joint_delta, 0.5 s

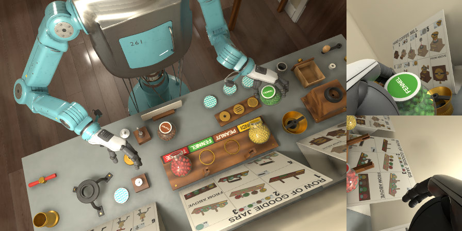R joints 20 50 -15 129 43 -46 -12, 510 -220 1042, 64 3 -77, 51 73 45, 87, tips 15 -4 124, 21 97 126, 4 98 125. L joints 8 15 -9 132 -37 -90 61, 461 353 987, 46 22 -86, -45 -78 -44, 76, tips 15 -1 125, 21 -92 126, 4 -93 126. Torso joints 337. Base. Camera 714 -87 1853, -34 8 -94, 37 93 -6

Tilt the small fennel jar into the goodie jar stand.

R501500500501500499501499t500501500i500500500m500500500 L553666397534765635246485t501481500i500513501m500507500 B500500500
